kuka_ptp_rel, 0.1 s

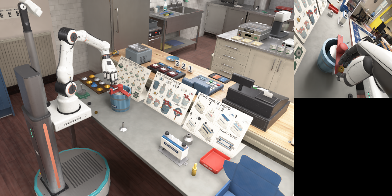R joints -18 8 115 -59 100 106, 467 10 198, -1 0 -100, -33 -94 0, 28, tips 21 42 176, 34 91 178, 9 91 177, -14 59 85, -31 58 77. Torso joints 510. Base. Camera -546 -1427 1133, 60 60 -53, 73 -69 4

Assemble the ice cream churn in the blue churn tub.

PTP_REL {A1 -0.68, A2 -4.61, A3 5.09, A4 -1.06, A5 -8.30, A6 -4.84}
GRIP(29.5)
